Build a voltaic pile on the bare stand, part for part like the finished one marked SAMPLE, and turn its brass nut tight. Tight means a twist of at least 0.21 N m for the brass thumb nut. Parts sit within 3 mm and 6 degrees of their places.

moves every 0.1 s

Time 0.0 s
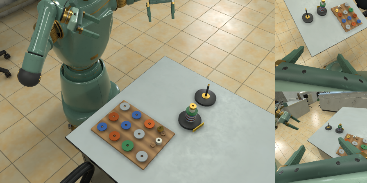C548 R456686510587549503506496400110e385709462 L530710564510585448401501483110e546708645

hold
B501500499
B502499497
R500500500 L500500500 B504498494
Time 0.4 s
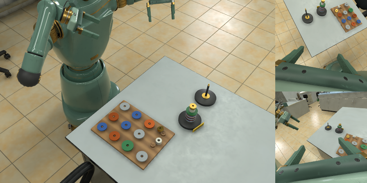C548 R455686510587549503505496400110e384709462 L530710562510585448401501484110e547708644

B507498490
B509497486
B511496483
B513495481
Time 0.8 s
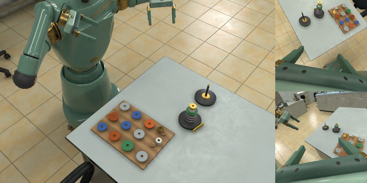C548 R453686503587549499501496400110e380709459 L530710553507585447401501488110e550708635

L499499500 B516494478
B517493475
B519493473
B520492470
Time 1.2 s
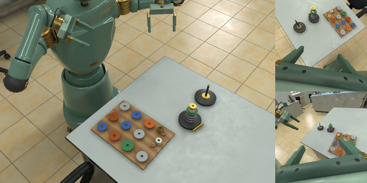C548 R448686492587549492493496400110e373709454 L528710536503585447400501496110e554708617

B521492468
B523491467
B524491466
B524491464
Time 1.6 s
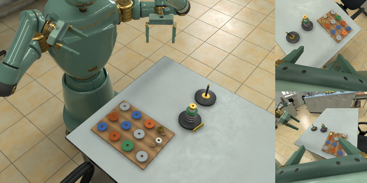C548 R441686479586549484483496401110e362709448 L525710514498585447400501506110e558708593

B525490463
R499499501 B525490463
B525490463
B525490463
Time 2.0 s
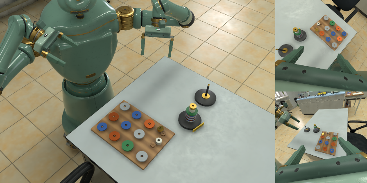C548 R430686465583549474473496404110e349709443 L518710491492585448401501517110e560708565

B525490464
B524491465
B523491466
B523491466
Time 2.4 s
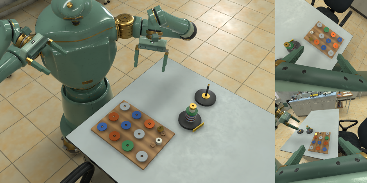C548 R420686453580549466463496407110e336709440 L509710469487585449404501527110e559708539

B522492468
B520492470
B519493473
B517494476
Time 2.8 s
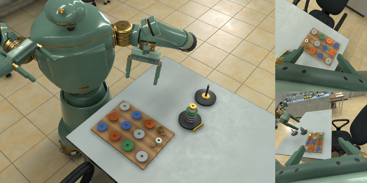C548 R410686444577549459455496411110e325709438 L500710452482585450406501535110e556708516

B515494478
B513495480
B511496483
B509497487
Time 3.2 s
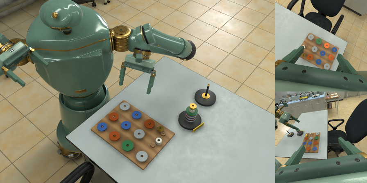C548 R403686438575549455450496414110e318709437 L494710442480585451409501541110e553708502

B507497490
B505498493
hold
hold
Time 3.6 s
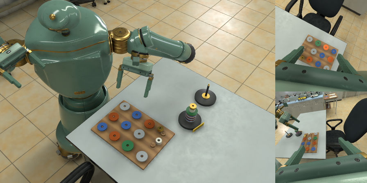C548 R401686437574549453449496414110e315709437 L492710439479585452409501542110e552708496

hold
hold
hold
hold
hold
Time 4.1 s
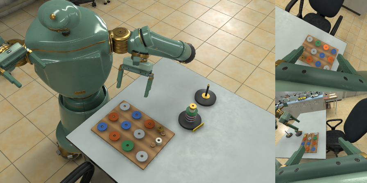C548 R401686437574549453449496414110e315709437 L492710439479585451409501542110e552708496

R500499501
R500497501e497496503 L500500500
R500494501e494492506
R499492502e493490508 L500500501e500497505
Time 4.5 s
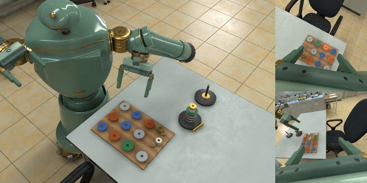C548 R401685437574549453449496414110e314707438 L492710439479585451409501542110e552707497

R499490502e494489508 Le500496506
R500488501e494488508 Le500495508
R500486501e494486509 Le500493509
R499485501e494485510 L500500500e500492510
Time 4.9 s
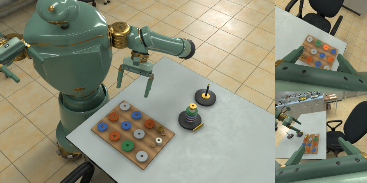C548 R401679437574549453449496414110e311701442 L492710439479585451409501542110e552705500

R499484501e495484510 Le500491511
R500481501499500500500e495482510 Le500490511
R500480501e496480510 Le499489512
R500479501e496479510 Le499489512
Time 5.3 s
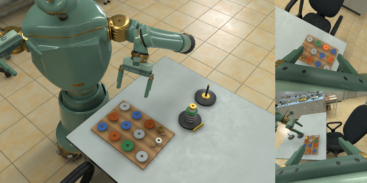C548 R401671437574549453449495414110e310694446 L492710439479585451409501542110e551701505

R500478500e496479510 Le499488512
R500478500e496478510 Le499487512
R500477501e497478509 Le499487512
R500477501e498478509 Le499487511
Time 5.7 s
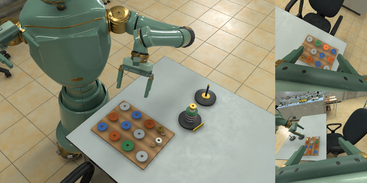C548 R401662437574549453449495414110e308684450 L492710439479585452409501542110e551695510

R500477501e498478508 Le498487511
R500477500e497478509 Le498486511
R500477500e497477509 Le498485510
R499478500e497478508 Le498486509
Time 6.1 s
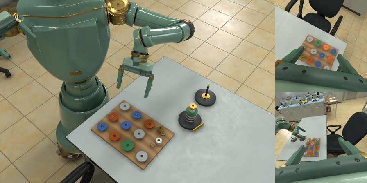C548 R401652437574549453449495414110e307674454 L492710439479585452409501542110e550689514

R499479500e498480507 L500499501e498487508
R500480500e499480507 L500498500e498487508
R500481501e498480507 Le497486508
R500483501e497481508 Le497485508
